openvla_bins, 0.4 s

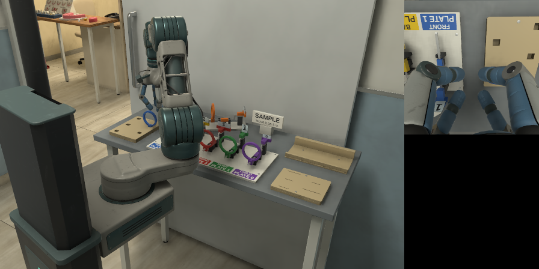R -174 -114 1439, 0 89 45, -24 -44 87, 36, tips 0 -28 157, 28 0 158, 0 28 157, -27 0 158. Base. Camera 682, 1 -89 -45

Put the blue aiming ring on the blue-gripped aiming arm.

99 121 161 127 128 129 57 128 128 128 128 128 128 128 128 128 128 128 128 128 128 128
